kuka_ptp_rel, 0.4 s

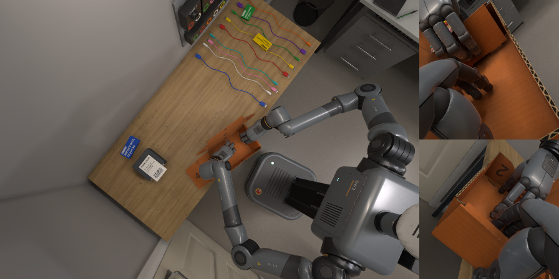R joints 8 55 -43 121 48 -44 -17, 451 -130 857, 12 1 -99, 43 90 6, 40, tips 17 25 124, 27 83 125, 6 80 125, -15 77 121. L joints 44 32 -57 83 88 -63 -67, 521 14 838, 4 -3 -100, 30 95 -2, 85, tips 17 3 124, 28 -98 125, 6 -98 125, -17 -98 121. Torso joints 739. Base. Camera 583 71 2068, 3 -7 -100, -89 -46 0

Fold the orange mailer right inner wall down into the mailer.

R: PTP_REL {A1 -0.11, A2 0.16, A3 0.10, A4 0.29, A5 -0.05, A6 -0.08, A7 0.13}
R: GRIP(33.7)
R: SET_thumb({thumb_x 0.2, thumb_y 4.8, thumb_z 0.0})
L: GRIP(84.8)
L: SET_thumb({thumb_x -0.1, thumb_y 1.7, thumb_z -0.5})
